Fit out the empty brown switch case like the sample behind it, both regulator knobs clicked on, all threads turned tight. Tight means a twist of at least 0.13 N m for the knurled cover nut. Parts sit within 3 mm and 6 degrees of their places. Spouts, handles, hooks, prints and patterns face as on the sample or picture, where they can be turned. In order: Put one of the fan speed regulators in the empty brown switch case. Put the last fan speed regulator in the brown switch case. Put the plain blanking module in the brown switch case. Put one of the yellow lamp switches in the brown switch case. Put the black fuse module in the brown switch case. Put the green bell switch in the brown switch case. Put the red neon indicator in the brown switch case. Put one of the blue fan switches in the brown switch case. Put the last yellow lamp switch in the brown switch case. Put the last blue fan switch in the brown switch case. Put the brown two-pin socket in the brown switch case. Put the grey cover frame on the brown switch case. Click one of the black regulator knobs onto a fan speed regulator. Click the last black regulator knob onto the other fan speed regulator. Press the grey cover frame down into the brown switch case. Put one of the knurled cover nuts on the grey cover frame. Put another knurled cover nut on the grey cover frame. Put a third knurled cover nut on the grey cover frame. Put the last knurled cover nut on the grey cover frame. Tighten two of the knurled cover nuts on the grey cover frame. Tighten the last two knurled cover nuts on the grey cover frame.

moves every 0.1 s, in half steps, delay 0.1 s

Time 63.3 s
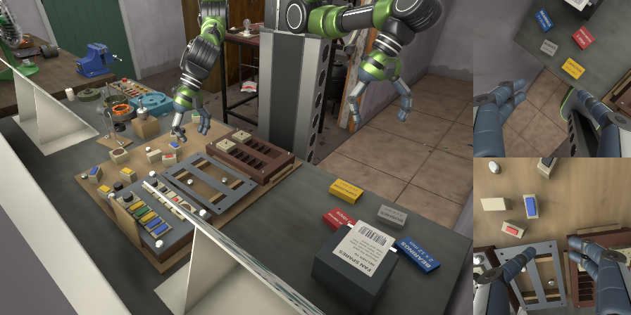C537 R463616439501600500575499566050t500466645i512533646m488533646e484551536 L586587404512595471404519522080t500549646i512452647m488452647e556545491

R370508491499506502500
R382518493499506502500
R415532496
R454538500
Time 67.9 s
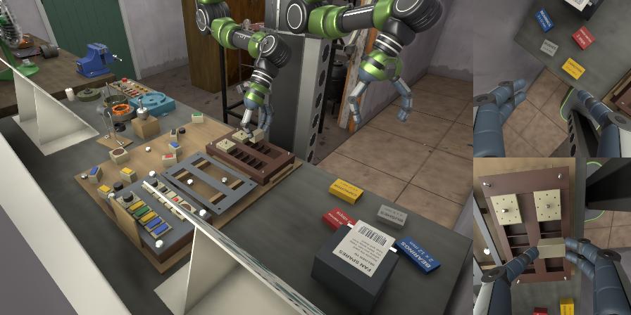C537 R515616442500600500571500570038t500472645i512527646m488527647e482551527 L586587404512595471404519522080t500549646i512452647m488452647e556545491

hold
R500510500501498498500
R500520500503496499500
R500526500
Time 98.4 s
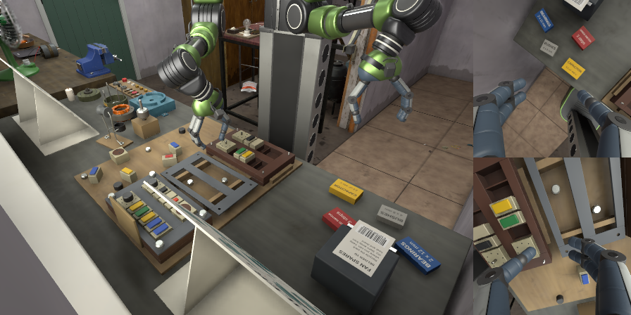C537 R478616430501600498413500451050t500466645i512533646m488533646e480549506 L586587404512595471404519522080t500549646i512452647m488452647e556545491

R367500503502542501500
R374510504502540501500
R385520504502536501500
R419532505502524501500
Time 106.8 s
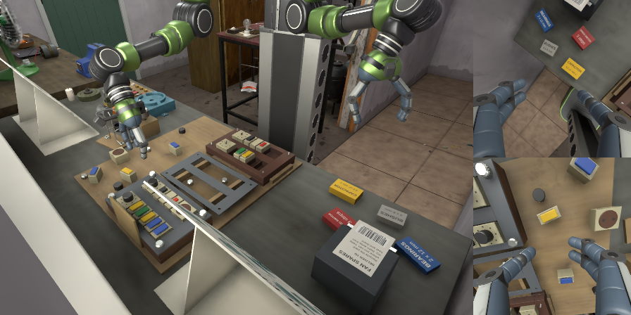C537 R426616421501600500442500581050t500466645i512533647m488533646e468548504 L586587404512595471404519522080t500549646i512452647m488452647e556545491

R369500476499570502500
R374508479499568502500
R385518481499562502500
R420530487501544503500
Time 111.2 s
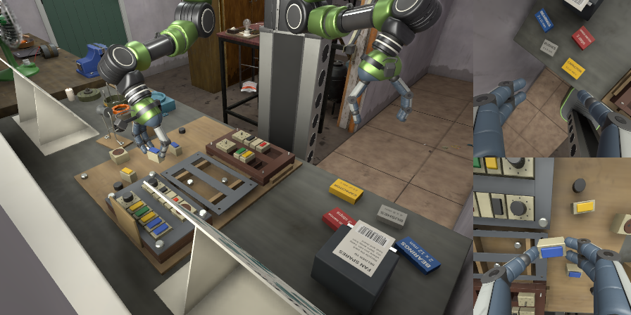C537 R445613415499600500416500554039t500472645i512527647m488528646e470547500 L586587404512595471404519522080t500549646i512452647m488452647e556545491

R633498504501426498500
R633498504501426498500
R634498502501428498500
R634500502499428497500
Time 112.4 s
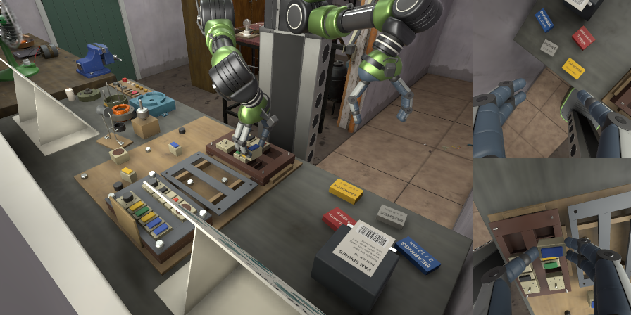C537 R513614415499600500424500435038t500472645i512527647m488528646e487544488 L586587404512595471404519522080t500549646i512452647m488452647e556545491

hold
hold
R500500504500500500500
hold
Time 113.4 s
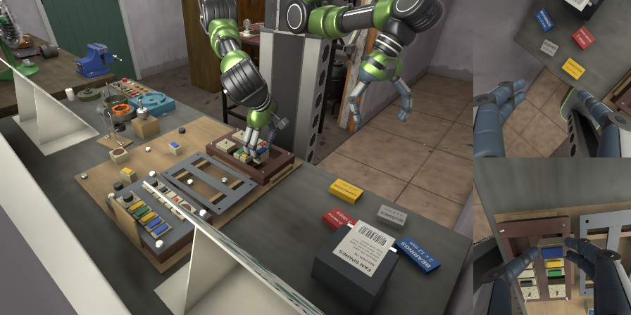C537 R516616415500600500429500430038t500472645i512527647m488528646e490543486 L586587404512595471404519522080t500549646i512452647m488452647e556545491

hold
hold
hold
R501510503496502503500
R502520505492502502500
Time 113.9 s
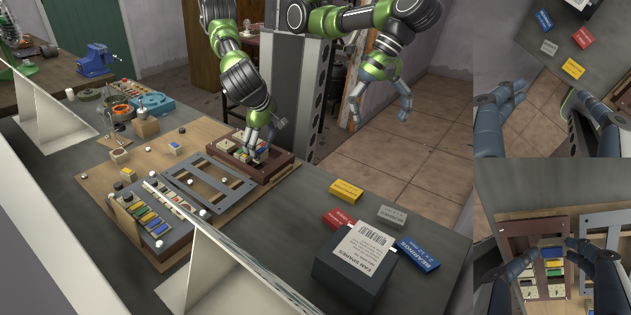C537 R516616415500600500429500430038t500472645i512527647m488528646e489543486 L586587404512595471404519522080t500549646i512452647m488452647e556545491

R501526507
R502524505
R501524503
R501524503
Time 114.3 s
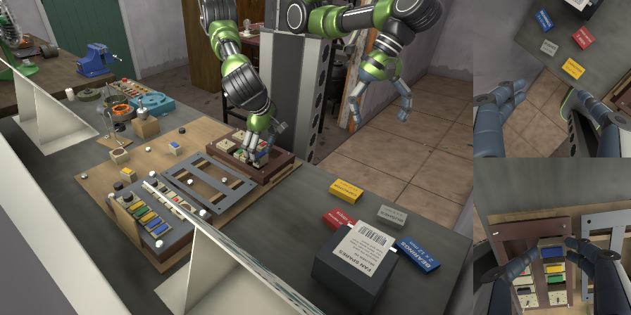C537 R516621415499600497428497430038t500472645i512527647m488528646e490543487 L586587404512595471404519522080t500549646i512452647m488452647e556545491

R499522502
R499518502
R499512502
hold
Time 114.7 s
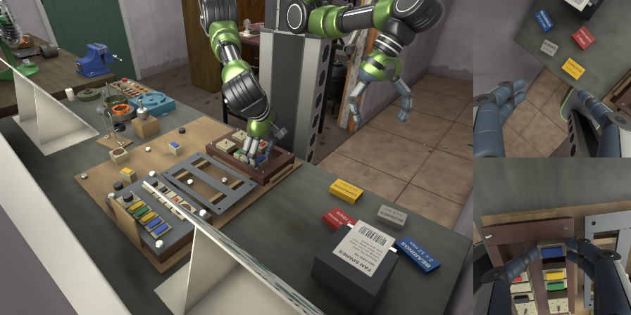C537 R516625415499600497428497430038t500472645i512527647m488528646e490543486 L586587404512595471404519522080t500549646i512452647m488452647e556545491

hold
hold
R501500503t500507499i500493498m500494499
R501502503t500502500i500498500m500498500
Rt500499500i500501500m500501500
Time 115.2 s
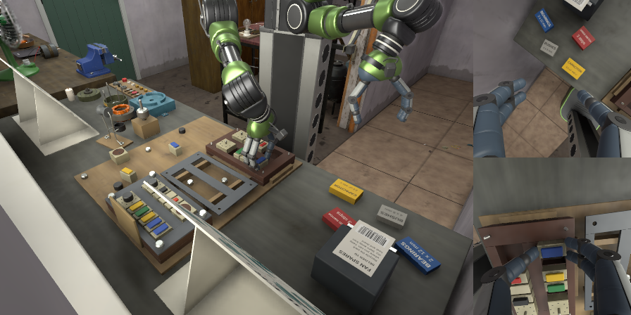C537 R516625415499600497428497430039t500472645i512527647m488528646e490543486 L586587404512595471404519522080t500549646i512452647m488452647e556545491

R499494502t500498500i500502500m500502500
R499478502t500497500i500504500m500504500
R494460503500498500500t500497500i500504500m500504500
R464450503500482500500i500504500m500503500
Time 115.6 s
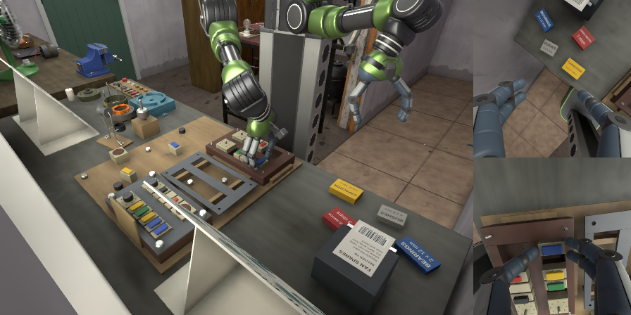C537 R516624415499600497428497430044t500469645i512530647m488530646e490543486 L586587404512595471404519522080t500549646i512452647m488452647e556545491

R428448501497464501500t500498500
R396460501483452502500t500498500m500501500
R380474497469448506500m500501500
R375486485465442510500
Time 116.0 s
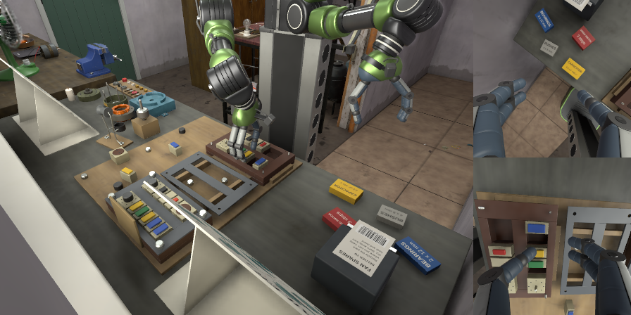C537 R504616415500600491444493417049t500467645i512533647m488532646e487544489 L586587404512595471404519522080t500549646i512452647m488452647e556545491

R376492471469436515500
R376494467479430518500
R374496475488424521500
R373498493499420522500
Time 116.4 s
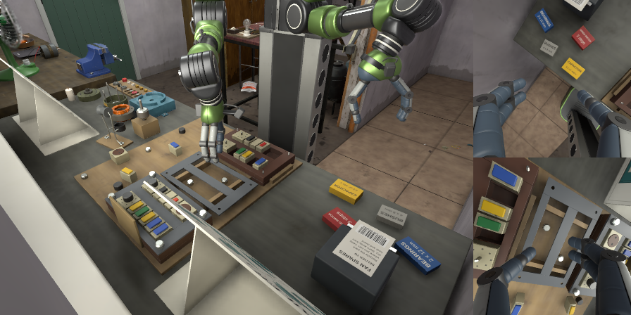C537 R482614410500597474480474405050t500466645i512533647m488533646e482546494 L586587404512595471404519522080t500549646i512452647m488452647e556545491

R374500512511420522500
R374504528524424518500
R374506532533430514500
R373506522536436509500
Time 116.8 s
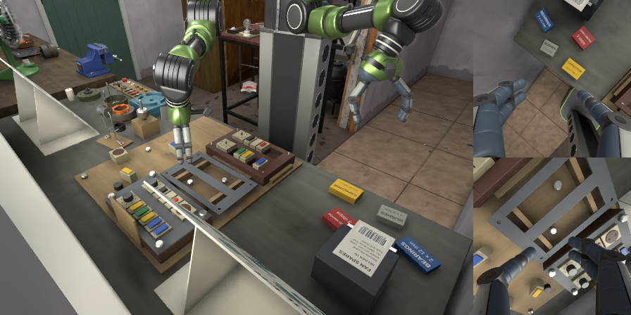C537 R460615412501598481527482406050t500466645i512533647m488533646e478545491 L586587404512595471404519522080t500549646i512452647m488452647e556545491

R371506510534438505500
R369502500522436506500
R370502498511434504500
R376510499504434505500
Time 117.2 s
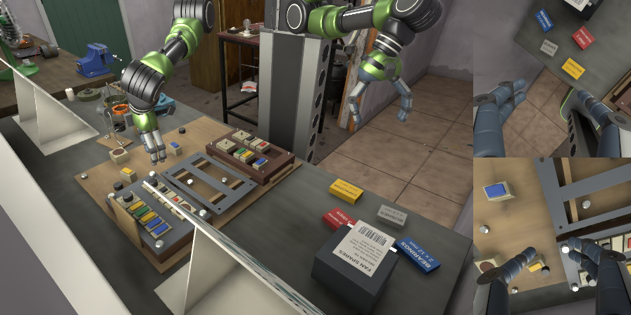C537 R438616414502600499561498421050t500466645i512533647m488533646e472540482 L586587404512595471404519522080t500549646i512452647m488452647e556545491

R388520499500438504500
R422532500498456503500
R456536501499474502500
R485528498
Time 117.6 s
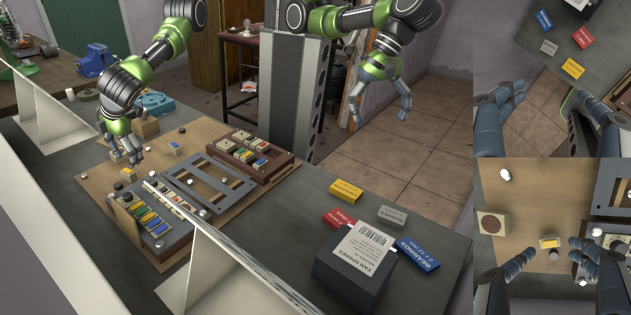C537 R420620414501600500583499444050t500466645i512533647m488533646e466539481 L586587404512595471404519522080t500549646i512452647m488452647e556545491

hold
hold
hold
hold
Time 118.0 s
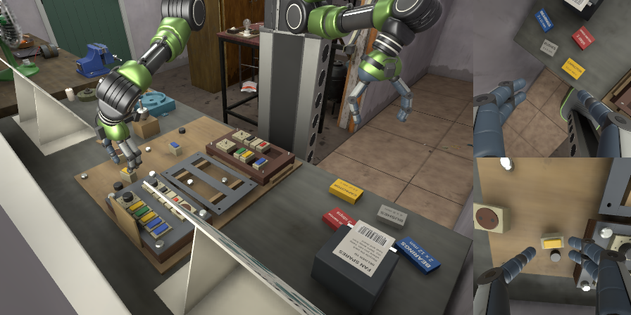C537 R419622413501600500584500446050t500466645i512533647m488533646e465538480 L586587404512595471404519522080t500549646i512452647m488452647e556545491

hold
hold
R501500503
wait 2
R503512502
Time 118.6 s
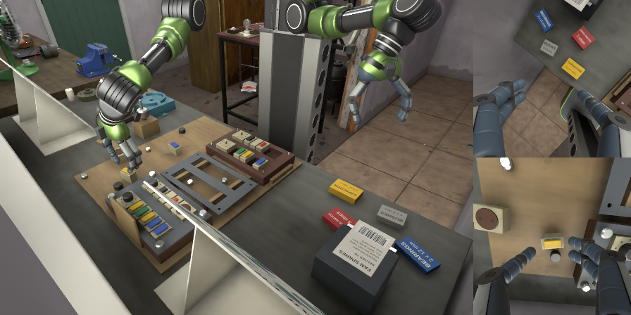C537 R419622414500600500584500446050t500466645i512533647m488533646e465538480 L586587404512595471404519522080t500549646i512452647m488452647e556545491

R504526500
R504536500
R502534501t500504500i500496500m500496500
R502524501i500495500
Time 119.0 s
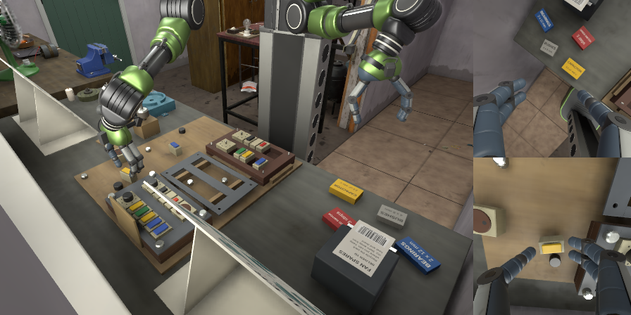C537 R420627413500600500584500446050t500466645i512533647m488533646e464537478 L586587404512595471404519522080t500549646i512452647m488452647e556545491

R501512503t500504500i500495500m500495500
Rt500504500i500495500m500495500
R501500503t500504500i500495500m500495500
Rt500500501i500499500m500500501
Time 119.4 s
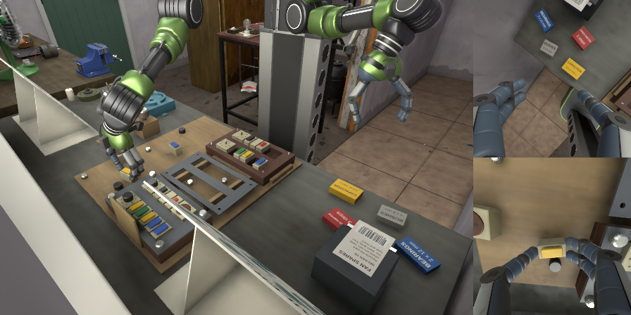C537 R420629413500600500584500446041t500470645i512528647m488528646e463535476 L586587404512595471404519522080t500549646i512452647m488452647e556545491

Rt500504499i500496499m500497499
Rt500508498i500493498m500494498
Rt500511497i500492498m500492498
R501490503i500492498
R501472503t500511497i500491498m500492498
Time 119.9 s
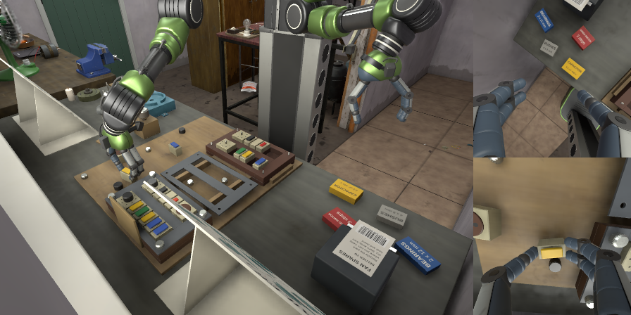C537 R420630413500600500584500446039t500471645i512527647m488527646e463535476 L586587404512595471404519522080t500549646i512452647m488452647e556545491

R507446504499498502500
R518416505499492502500
R543414513500480500500
R575434522500464500500
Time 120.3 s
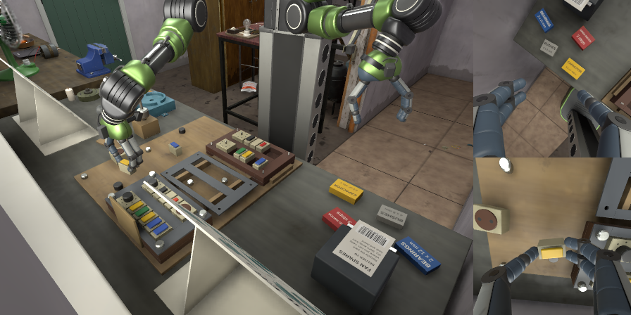C537 R421620414500600500586500448038t500472645i512527647m488527646e466539481 L586587404512595471404519522080t500549646i512452647m488452647e556545491

R602464530500450500500
R618484535500442500500
R623494535500438500500
R623498535500438500500
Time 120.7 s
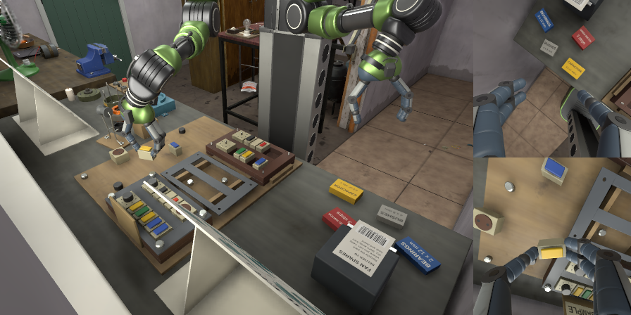C537 R438613418500600500597500475038t500472645i512527647m488527646e475546495 L586587404512595471404519522080t500549646i512452647m488452647e556545491

R623500535501438498500
R623500535501440498500
R623500535501440498500
R623500535500438500500
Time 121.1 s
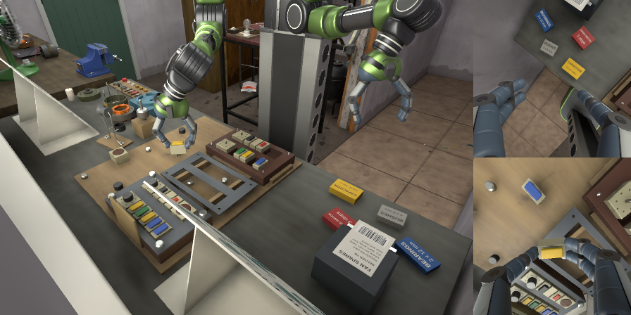C537 R460613424500600500599500512038t500472645i512527647m488527646e482550510 L586587404512595471404519522080t500549646i512452647m488452647e556545491

R623500535498438499500
R623500535498438499500
R621500534501440498500
R618502535501442498500
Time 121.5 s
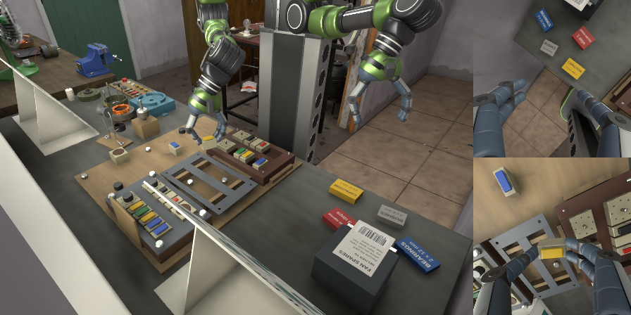C537 R481613429499600500588501547038t500472645i512527647m488527646e483551522 L586587404512595471404519522080t500549646i512452647m488452647e556545491

R599508528501452498500
R569518520499466497500
R538520510499482497500
R515516506
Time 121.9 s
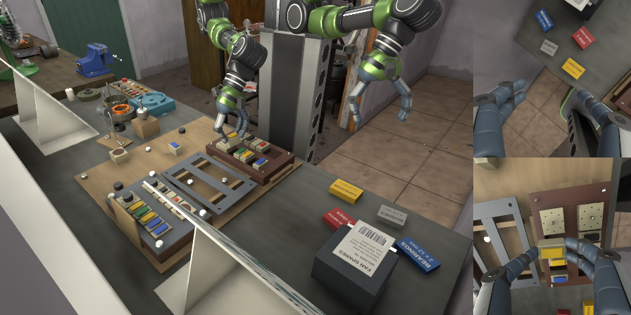C537 R497615433499600500572501569038t500472645i512527647m488527646e482551527 L586587404512595471404519522080t500549646i512452647m488452647e556545491

hold
hold
hold
R500506500503498499500
R497514501507496499500
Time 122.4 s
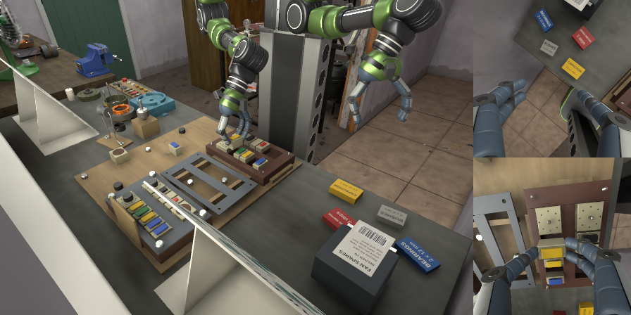C537 R498617434500600500571500570038t500472645i512527647m488527646e482551527 L586587404512595471404519522080t500549646i512452647m488452647e556545491

R497520501508496498500
R497524501
R500524500503498499500
R500524500
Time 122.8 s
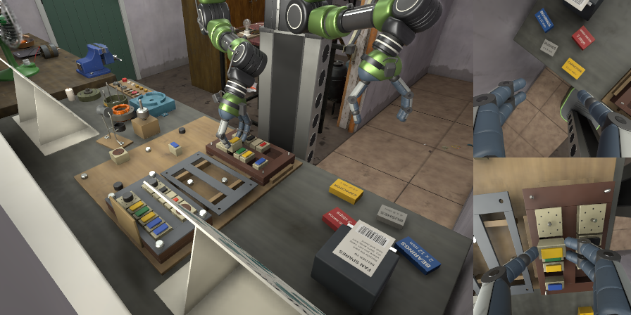C537 R498620434501600504570497571038t500472645i512527647m488527646e483551526 L586587404512595471404519522080t500549646i512452647m488452647e556545491

R500522500
R499520502
R501514503
hold
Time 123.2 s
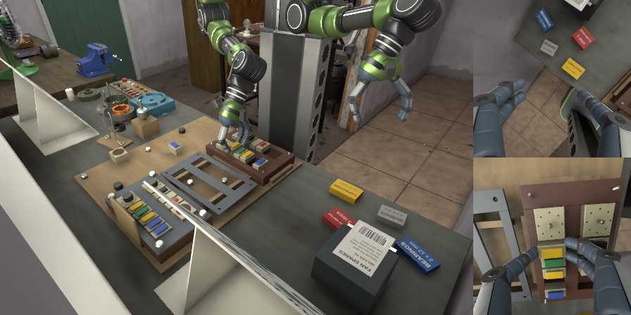C537 R497624434501600504570496572038t500472645i512527647m488527646e483551525 L586587404512595471404519522080t500549646i512452647m488452647e556545491

hold
hold
R499500502t500507499i500493499m500494499
R499502502t500502500i500498500m500498500
Rt500499500i500501500m500501500
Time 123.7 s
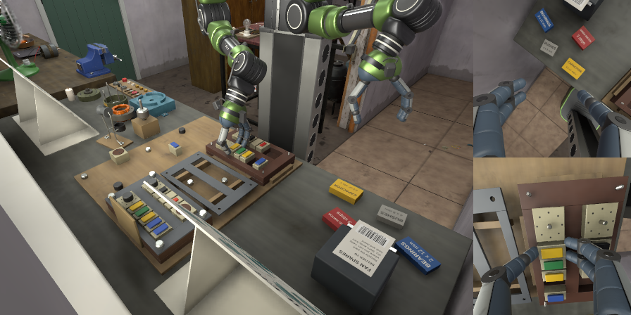C537 R498625434501600504570496572039t500472645i512527647m488527646e483551524 L586587404512595471404519522080t500549646i512452647m488452647e556545491

R501496503t500498500i500502500m500502500
R501480503t500497500i500503500m500503500
R496462503500504500500t500496500i500504500m500504500
R473450508500528500500t500497500i500504500
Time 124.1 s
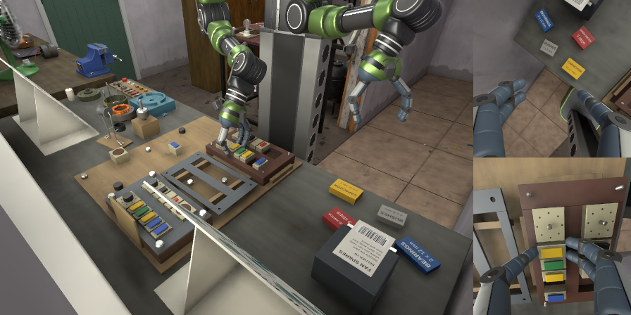C537 R497624434501600504570496572043t500469645i512529647m488529647e483551525 L586587404512595471404519522080t500549646i512452647m488452647e556545491

R444450514500554500500m500503500
R419464521497578501500t500499500
R408482524497588501500t500499500
R403494526498594503500
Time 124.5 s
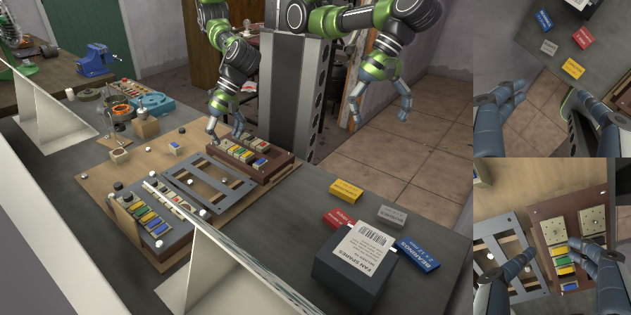C537 R490616436502600503586496552049t500467645i512533647m488533646e483551526 L586587404512595471404519522080t500549646i512452647m488452647e556545491

R403498526500594504500
R403498526500596504500
R401498525500596504500
R401500525501596503500
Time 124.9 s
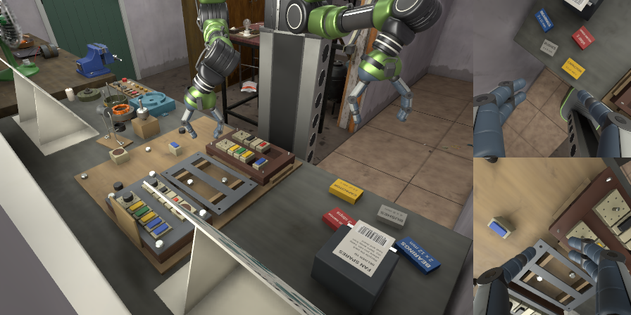C537 R473616440502600501600498498050t500466645i512533647m488533646e483551525 L586587404512595471404519522080t500549646i512452647m488452647e556545491

R403502526501594503500
R408510524501590503500
R416522524503582504500
R442532518503558504500
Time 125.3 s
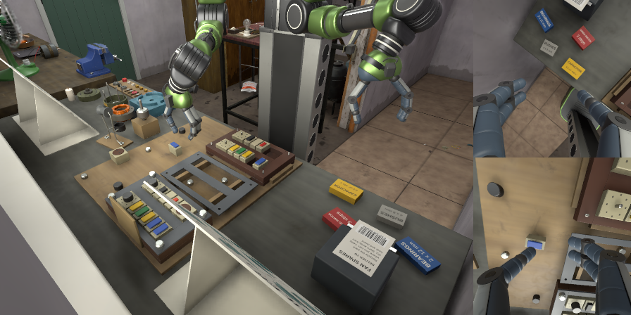C537 R456616444502600499583498445050t500466645i512533647m488533646e482551519 L586587404512595471404519522080t500549646i512452647m488452647e556545491

R469536510501532503500
R491526504
hold
hold
